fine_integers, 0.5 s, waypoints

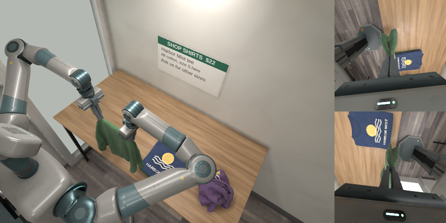R 432 -114 452, -1 17 -98, -100 0 1, 7. L 433 112 452, 0 -17 -99, 100 -1 0, 4. Base. Camera 97 -530 1319, 53 33 -78, 57 -82 4
43162,-11370,45230,-21322,21339,1925,736,43276,11166,45196,21374,21265,-1877,359,0,0,0

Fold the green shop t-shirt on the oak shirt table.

43177,-11099,45265,-21333,21349,1936,545,43291,11446,45182,21371,21273,-1899,0,498,12816,-13
